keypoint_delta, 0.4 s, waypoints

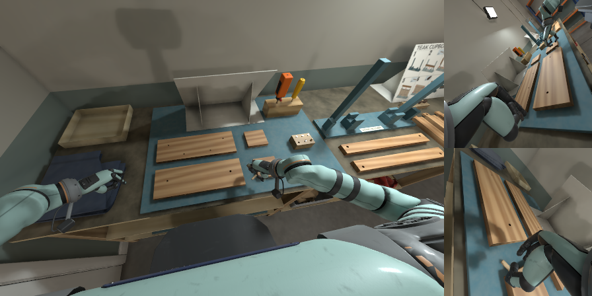R 141 553 243, 0 100 0, -70 0 72, 8, tips 15 25 90, 15 54 92, 5 37 62. L -327 483 184, 21 95 25, -61 33 -72, 0, tips 18 -37 68, 15 -39 104, 5 -37 62. Base. Head -10 52. Camera 597, 1 83 56, 100 -1 0

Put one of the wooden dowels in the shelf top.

R499540499506499495500500502t500501500i500500500m500500500 L500500500t501499500i500499501m500500500 B500500500 E501500
